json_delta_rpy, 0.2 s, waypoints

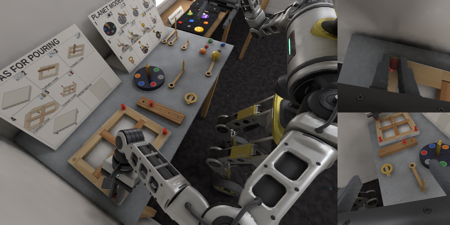R 363 -190 262, 26 85 -46, 95 -30 -1, 110. L 465 504 49, 10 63 -77, 99 -15 0, 15. Base. Camera 279 489 604, 22 -50 -84, -93 -36 -2

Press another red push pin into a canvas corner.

{"right": {"position": {"x": -0.3, "y": -0.4, "z": 0.3}}, "left": {"position": {"x": 0.2, "y": 0.0, "z": 5.7}, "grip": 0.00}, "base": {"forward": -0.1, "left": -0.1, "turn_left": 0.0}}
